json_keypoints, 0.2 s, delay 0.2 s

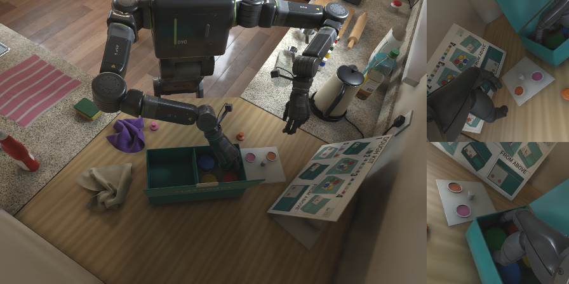R 475 71 64, -6 7 -100, 81 59 0, 50, tips 15 15 124, 24 80 125, 5 81 125, -10 43 56, -22 42 51. L 412 304 163, 0 0 -100, -98 22 0, 39, tips 15 -20 124, 24 -74 125, 6 -74 125, -10 -40 66, -21 -39 60. Base. Camera 926 -199 988, -49 22 -85, 22 97 12
{"right": {"points": [481.8, 62.7, 183.7, 446.7, 50.7, 64.3, 503.1, 92.0, 64.1], "thumb": [15.4, 15.4, 124.5], "index": [23.7, 79.6, 125.4], "middle": [5.4, 81.0, 125.1], "ring": [-9.8, 42.9, 56.2], "little": [-21.8, 42.0, 51.2]}, "left": {"points": [411.8, 304.3, 283.1, 383.2, 310.7, 163.1, 441.2, 297.9, 163.2], "thumb": [15.1, -19.7, 124.0], "index": [23.9, -74.1, 125.1], "middle": [6.1, -74.3, 125.1], "ring": [-10.0, -40.4, 66.1], "little": [-21.5, -39.1, 59.8]}, "base": [0.0, 0.0, 0.000]}

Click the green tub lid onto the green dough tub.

{"right": {"points": [482.1, 62.8, 180.5, 453.2, 55.3, 61.1, 497.3, 87.6, 61.0], "thumb": [16.4, 38.2, 120.3], "index": [22.8, 68.9, 124.3], "middle": [5.6, 69.9, 123.0], "ring": [-9.8, 42.9, 55.8], "little": [-21.5, 41.7, 50.7]}, "left": {"points": [411.7, 304.2, 283.1, 383.2, 310.6, 163.0, 441.2, 297.8, 163.2], "thumb": [15.3, -19.4, 123.9], "index": [24.4, -74.5, 125.1], "middle": [6.1, -74.4, 125.0], "ring": [-10.0, -40.7, 66.0], "little": [-21.2, -39.1, 59.8]}}
